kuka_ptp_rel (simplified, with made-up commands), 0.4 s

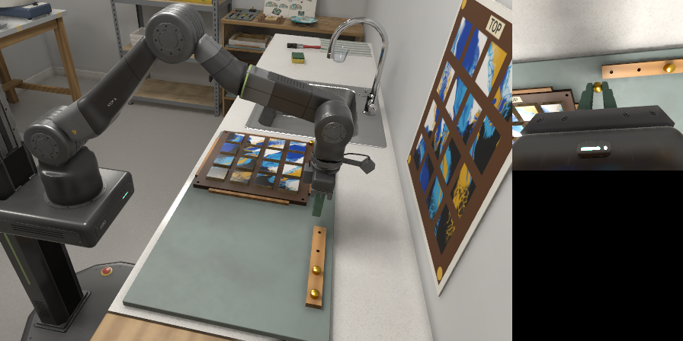R joints -2 56 47 0 76 4, 732 -41 77, 0 0 -100, -3 -100 0, 16. Torso joints 487. Base. Camera 675 -714 642, -11 81 -58, 98 17 5

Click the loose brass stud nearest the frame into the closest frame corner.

PTP_REL {A1 -6.21, A2 -3.33, A3 7.49, A4 0.04, A5 -4.14, A6 6.20}
GRIP(7.8)
